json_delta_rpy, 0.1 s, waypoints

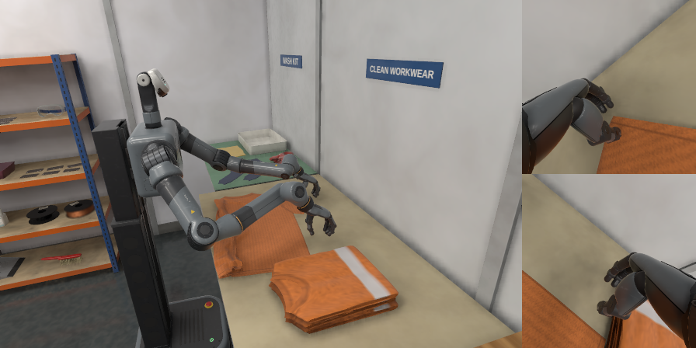R 630 -296 98, 1 -1 -100, 100 2 1, 40, tips 17 18 123, 26 75 125, 6 75 125, -15 75 121. L 747 127 34, 0 0 -100, -100 -7 0, 40, tips 17 -18 123, 26 -75 124, 6 -75 124, -15 -75 121. Base. Camera 226 -1308 791, 17 91 -38, 98 -21 -6

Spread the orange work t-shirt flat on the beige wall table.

{"right": {"position": {"x": -1.0, "y": -0.2, "z": 0.7}, "grip": 0.43, "thumb": {"thumb_x": 0.7, "thumb_y": -0.9, "thumb_z": -0.1}, "index": {"index_x": -0.3, "index_y": 0.1, "index_z": -0.8}, "ring": {"ring_x": 0.3, "ring_y": -0.6, "ring_z": 0.6}}, "left": {"position": {"x": 0.8, "y": -0.1, "z": 1.3}, "rotation": {"roll": 0.2, "pitch": 0.1, "yaw": 0.0}, "thumb": {"thumb_x": 0.0, "thumb_y": 0.0, "thumb_z": 0.2}, "index": {"index_x": 0.1, "index_y": 0.0, "index_z": 0.0}, "middle": {"middle_x": 0.0, "middle_y": -1.6, "middle_z": -0.1}, "ring": {"ring_x": -0.5, "ring_y": -0.3, "ring_z": 0.0}}, "base": {"forward": -0.3, "left": 0.0, "turn_left": 0.0}}
